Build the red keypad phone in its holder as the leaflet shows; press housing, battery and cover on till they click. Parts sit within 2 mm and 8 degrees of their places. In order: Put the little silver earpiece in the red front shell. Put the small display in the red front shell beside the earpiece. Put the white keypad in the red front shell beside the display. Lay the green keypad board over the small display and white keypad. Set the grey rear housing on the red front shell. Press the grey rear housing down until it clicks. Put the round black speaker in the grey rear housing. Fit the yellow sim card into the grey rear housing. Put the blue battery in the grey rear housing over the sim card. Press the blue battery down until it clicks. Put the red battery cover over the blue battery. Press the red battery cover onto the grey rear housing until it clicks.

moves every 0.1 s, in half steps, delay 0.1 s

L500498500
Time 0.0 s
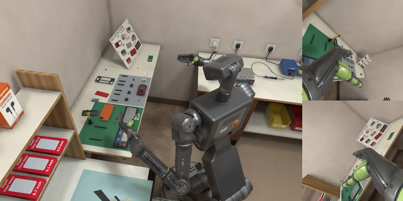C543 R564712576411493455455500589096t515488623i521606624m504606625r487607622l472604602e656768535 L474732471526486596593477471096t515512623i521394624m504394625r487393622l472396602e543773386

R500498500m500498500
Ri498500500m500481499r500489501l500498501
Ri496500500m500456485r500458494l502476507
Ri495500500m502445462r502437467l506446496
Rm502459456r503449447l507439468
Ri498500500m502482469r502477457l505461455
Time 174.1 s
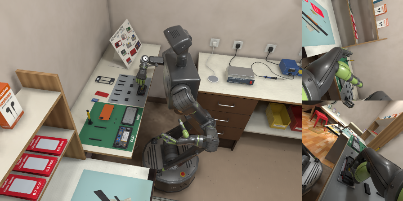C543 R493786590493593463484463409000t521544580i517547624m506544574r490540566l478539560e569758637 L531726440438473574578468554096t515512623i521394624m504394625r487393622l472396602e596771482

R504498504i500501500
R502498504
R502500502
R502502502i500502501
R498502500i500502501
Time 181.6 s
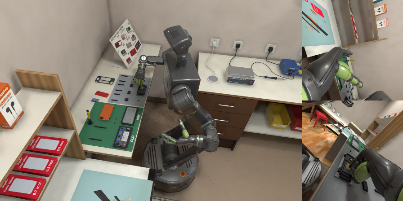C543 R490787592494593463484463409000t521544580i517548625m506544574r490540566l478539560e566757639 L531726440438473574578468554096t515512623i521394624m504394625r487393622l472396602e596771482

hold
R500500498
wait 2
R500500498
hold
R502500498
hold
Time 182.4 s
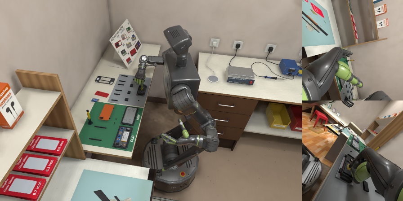C543 R490787592494593463484463409000t521544580i517548624m506544574r490540566l478539560e566757638 L531726440438473574578468554096t515512623i521394624m504394625r487393622l472396602e596771482

hold
hold
R498498498
R498496498
R498494498i500499500
R498492498i499500500
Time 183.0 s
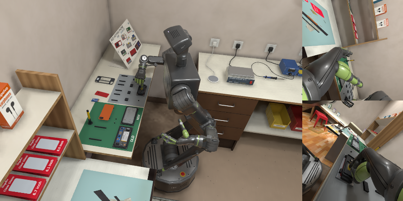C543 R491786592494593463484463409000t521544580i517547624m506544574r490540566l478539560e567757638 L531726440438473574578468554096t515512623i521394624m504394625r487393622l472396602e596771482

R494490498508500498500i500501500
R488486494518500497500i500501500
R482478489528500495500
R478472487536500493500
R478474487534500493500i500502501
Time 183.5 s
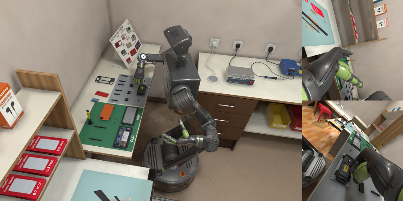C543 R488782591497598479483479404000t521544580i518546624m506544574r490540566l478539560e562754643 L531726440438473574578468554096t515512623i521394624m504394625r487393622l472396602e596771482

R482480487526500495500
R488486492518500497500
R492492496512500498500
R496494498506500500500
R496496498504500500500
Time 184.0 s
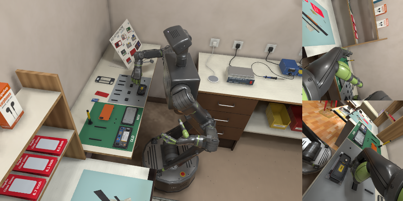C543 R485778590500600499483499401000t521544580i518548625m506544574r490540566l478539560e548745652 L531726440438473574578468554096t515512623i521394624m504394625r487393622l472396602e596771482

hold
hold
hold
R502506500488500502500
R504512504474500503500
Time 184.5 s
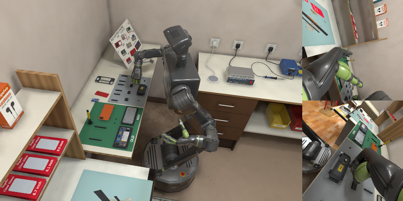C543 R485778590500600499483499401000t521544580i518548625m506544574r490540566l478539560e547744652 L531726440438473574578468554096t515512623i521394624m504394625r487393622l472396602e596771482

R506520510464500507500
R508524510458500509500
R506520508464500507500
R502514504476500503500
R500514502488500502500
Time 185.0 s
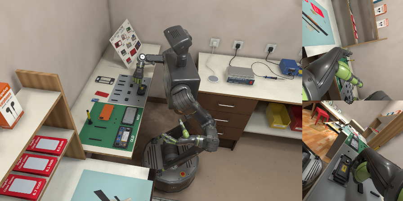C543 R487783591494594466484466407000t521544580i518548625m506544574r490540566l478539560e561755642 L531726440438473574578468554096t515512623i521394624m504394625r487393622l472396602e596771482

R500516498
R498512498
R498508498
R498506500
Ri499500500
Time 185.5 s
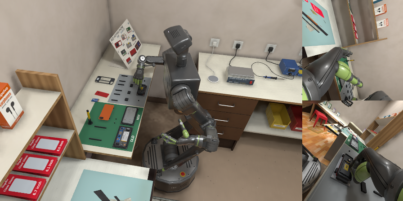C543 R487787591493593463484462409000t521544580i518548625m506544574r490540566l478539560e563757640 L531726440438473574578468554096t515512623i521394624m504394625r487393622l472396602e596771482

R500500498
R502500498
R504500498
R506500498
R506500496
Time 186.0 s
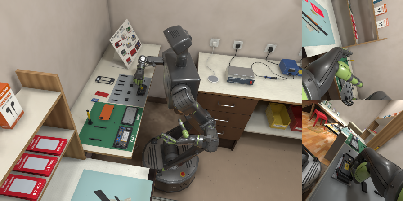C543 R488787591493593463484463409000t521544580i517548625m506544574r490540566l478539560e564757639 L531726440438473574578468554096t515512623i521394624m504394625r487393622l472396602e596771482

R508500496
hold
hold
R508496494
R506492494i500498499
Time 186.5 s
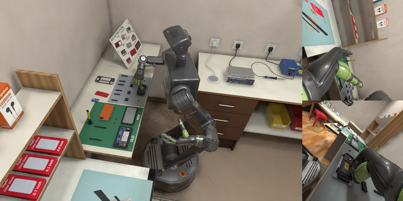C543 R488787591492593463484463409000t521544580i517549625m506544574r490540566l478539560e565757639 L531726440438473574578468554096t515512623i521394624m504394625r487393622l472396602e596771482

R502488492506498496500
R498484490516498494500
R488478486528498493500i499500500
R478472485538500493500i500499500
R476474487534500493500i500500501
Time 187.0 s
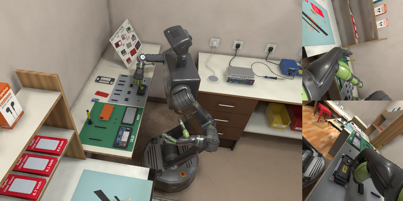C543 R487783590496598479483478404000t521544580i517548625m506544574r490540566l478539560e560754644 L532726440438473574578468554096t515512623i521394624m504394625r487393622l472396602e596771482

R480480489526500495500e441456538
R488486494518500497500
R494490496512500498500
R496494496506500498500
R496498496504500500500
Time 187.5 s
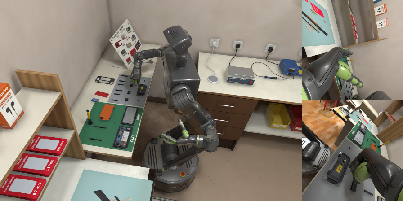C543 R484779589500600499483499401000t521544580i517547624m506544574r490540566l478539560e546744653 L531726440438473574578468554096t515512623i521394624m504394625r487393622l472396602e596771482

hold
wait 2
R498498500t500500502i500504501
Rt499499515i498518504
Rt497483537i497539504
Rt495456541i498548500l501500500
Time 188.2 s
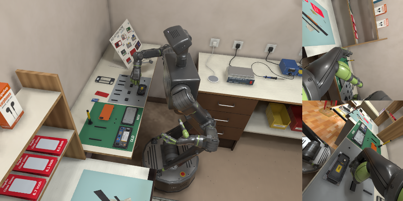C543 R483778589500600500483500401000t521544584i517551625m506544574r490540566l478539560e545743653 L531726440438473574578468554096t515512623i521394624m504394625r487393622l472396602e596771482

Rt495446526i499542496
Rt497461507
Rt499482498
Rt500494498
Rt500497499
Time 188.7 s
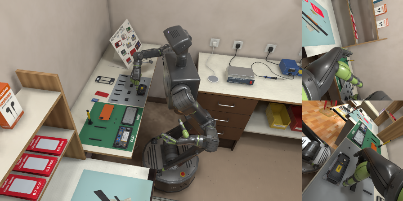C543 R483778589500600500483500401068t515491624i515603625m506544574r490540566l478539560e545743653 L531726440438473574578468554096t515512623i521394624m504394625r487393622l472396602e596771482

hold
hold
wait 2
R496498496500500504500t500506501i500497501
R492496496502500510500t500516501i500488501
R482492491503500520500t500516498i500488501
